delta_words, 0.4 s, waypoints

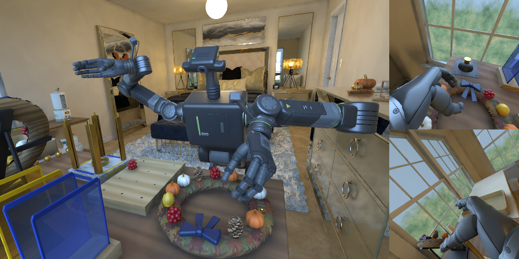R -386 -39 749, -33 18 -93, -94 -15 31, 96, tips 15 -12 123, 21 106 124, 4 106 125, -13 107 122, -28 104 102. L 75 244 390, -62 77 -16, -24 1 97, 55, tips 15 -12 124, 23 -82 125, 6 -82 125, -10 -41 65, -22 -39 59. Base. Camera 357, -1 27 96, 100 4 0

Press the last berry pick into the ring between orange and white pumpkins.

R left 1 down 1 L left 119 away 97 cw 17 tipright 2 close 1t500501500i500500500m500501500r500500501l501500501 B500500500
